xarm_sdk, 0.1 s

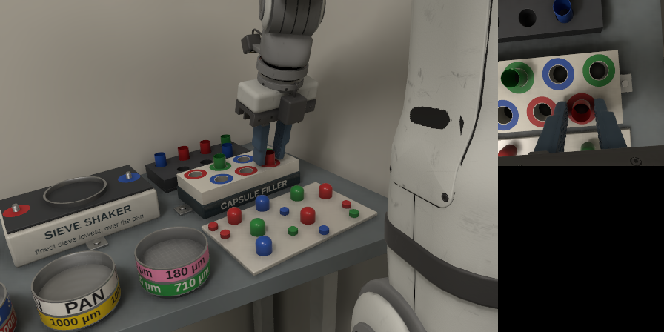R 454 -127 59, 25 1 -97, 3 -100 0, 27. Camera -38 210 305, 78 -47 -41, -54 -84 -5
arm.set_servo_cartesian([453.6, -126.6, 59.4, -179.8, -14.7, 1.5])
arm.set_gripper_position(211)

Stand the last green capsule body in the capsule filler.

arm.set_servo_cartesian([465.7, -126.8, 68.3, -179.8, -14.8, 1.5])
